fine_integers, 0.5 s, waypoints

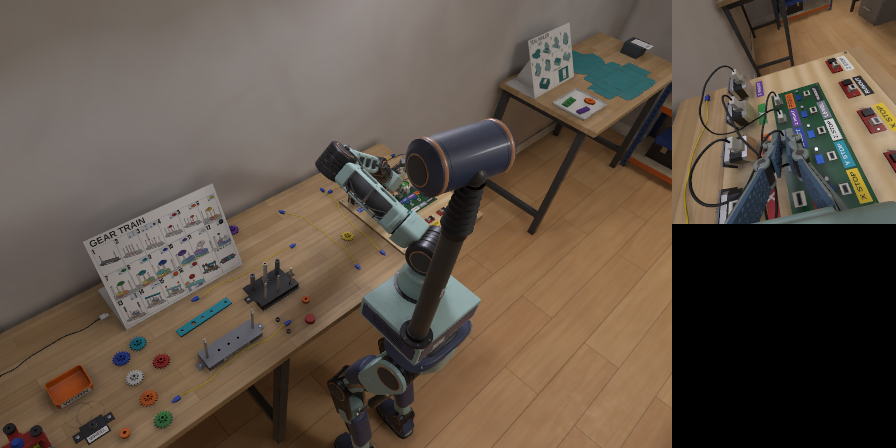R 461 -408 67, 3 -66 -75, -100 -2 -3, 8. Base. Camera -437 882 1384, 48 -52 -71, -66 -75 9
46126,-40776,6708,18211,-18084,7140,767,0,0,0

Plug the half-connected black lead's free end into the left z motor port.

46143,-40781,5680,18219,-18069,7129,0,2,1,0
